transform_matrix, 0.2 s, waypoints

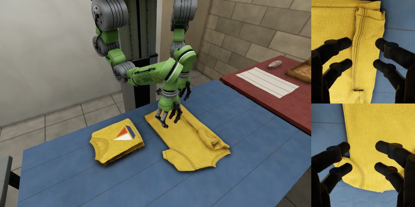R 426 -101 111, 10 0 -100, -6 100 0, 35, tips 18 -26 146, 18 26 147, -18 26 147, -18 -26 147. L 307 62 94, 4 0 -100, -6 100 0, 33, tips 19 25 147, 18 -25 147, -18 -25 147, -18 24 147. Base. Camera 762 -388 612, -63 40 -67, 51 86 2
right matrix: -0.993 -0.064 0.099 0.426 -0.064 0.998 0.005 -0.101 -0.099 -0.002 -0.995 0.111; gripper: 0.035; thumb: 0.018 -0.026 0.146; index: 0.018 0.026 0.147; middle: -0.018 0.026 0.147; ring: -0.018 -0.026 0.147
left matrix: -0.997 -0.065 0.036 0.307 -0.065 0.998 0.001 0.062 -0.036 -0.002 -0.999 0.094; gripper: 0.033; thumb: 0.019 0.025 0.147; index: 0.018 -0.025 0.147; middle: -0.018 -0.025 0.147; ring: -0.018 0.024 0.147
base: 0.000 0.000 0.000

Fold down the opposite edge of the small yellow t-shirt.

right matrix: -0.994 -0.064 0.086 0.359 -0.064 0.998 0.000 -0.127 -0.086 -0.005 -0.996 0.106; thumb: 0.018 -0.025 0.146; index: 0.018 0.025 0.147; middle: -0.018 0.024 0.147; ring: -0.018 -0.025 0.146
left matrix: -0.997 -0.065 0.037 0.319 -0.065 0.998 0.003 0.069 -0.037 0.001 -0.999 0.099; gripper: 0.035; index: 0.018 -0.026 0.147; ring: -0.018 0.025 0.147
